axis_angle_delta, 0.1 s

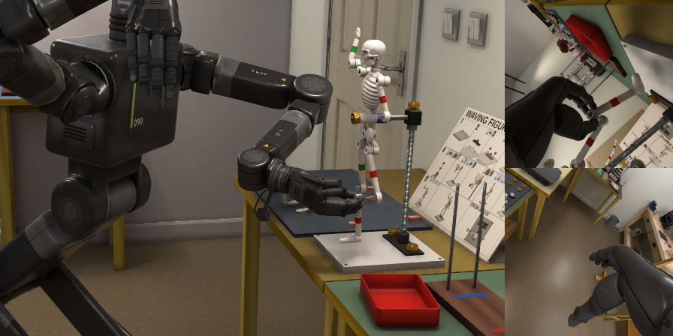R 407 -459 428, 0 0 -100, 50 -86 0, 96, tips 15 -12 123, 21 106 124, 4 106 125, -13 107 122, -28 104 102. L 552 58 137, 81 58 -1, -57 79 22, 12, tips 15 -34 124, 24 -61 125, 6 -61 126, -10 -43 56, -22 -42 51. Base. Camera 1025 -1501 617, -40 88 -25, 91 42 3

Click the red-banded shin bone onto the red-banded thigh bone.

right position: 0.0 0.0 0.0; rotation: -0.83 -0.54 0.08 0.1
left position: 0.8 0.6 0.0; rotation: 0.18 -0.96 -0.22 1.0; gripper: 0.0; thumb: 0.0 -1.6 -0.6; index: -0.2 0.7 -0.2; middle: 0.0 0.9 -0.4; ring: 0.0 0.0 0.0; little: 0.1 0.0 0.0
base: 0.0 0.0 0.0
